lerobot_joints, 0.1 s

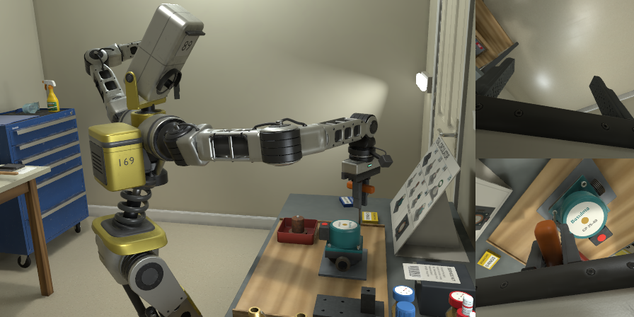R joints 112 73 -113 85 -84 89 91, 435 -468 176, 0 0 -100, -99 -17 0, 17. L joints 12 131 0 93 132 -100 3, 311 448 404, 0 0 -100, 0 100 0, 110. Torso joints 400. Base. Camera -445 -1285 615, 51 82 -25, 85 -53 -4
{"right_j1.pos": 112.4, "right_j2.pos": 73.3, "right_j3.pos": -112.8, "right_j4.pos": 85.3, "right_j5.pos": -83.5, "right_j6.pos": 89.4, "right_j7.pos": 91.1, "right_grip.pos": 16, "left_j1.pos": 11.9, "left_j2.pos": 131.1, "left_j3.pos": 0.2, "left_j4.pos": 93.3, "left_j5.pos": 131.6, "left_j6.pos": -99.9, "left_j7.pos": 2.9, "left_grip.pos": 100, "t1.pos": 400.2, "forward.pos": 0.0, "left.pos": 0.0, "turn_left.pos": 0.0}

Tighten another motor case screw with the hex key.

{"right_j1.pos": 110.9, "right_j2.pos": 73.4, "right_j3.pos": -110.9, "right_j4.pos": 85.4, "right_j5.pos": -84.1, "right_j6.pos": 89.9, "right_j7.pos": 64.8, "right_grip.pos": 0, "left_j1.pos": 11.9, "left_j2.pos": 131.2, "left_j3.pos": 0.2, "left_j4.pos": 93.3, "left_j5.pos": 131.6, "left_j6.pos": -99.9, "left_j7.pos": 2.9, "left_grip.pos": 100, "t1.pos": 400.2, "forward.pos": 0.0, "left.pos": 0.0, "turn_left.pos": 0.0}
